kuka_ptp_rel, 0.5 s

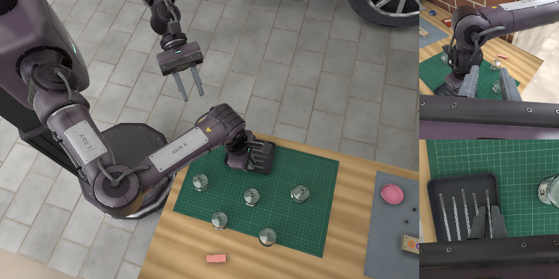R joints 54 83 -64 99 -71 -21 -35, 459 -505 22, 23 -22 -95, -69 -72 0, 7. L joints 69 -7 -63 86 -50 -6 -113, 369 -348 281, -12 -92 -37, -99 12 0, 32. Torso joints 720. Camera 258 -793 971, 12 41 -91, 89 -45 -9

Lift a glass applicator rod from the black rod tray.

R: PTP_REL {A1 -0.32, A2 -0.29, A3 -0.22, A4 -0.54, A5 0.54, A6 -0.07, A7 -0.37}
R: GRIP(0.3)
L: PTP_REL {A1 0.02, A2 -0.06, A3 -0.02, A4 -0.12, A5 0.01, A6 0.03, A7 -0.03}
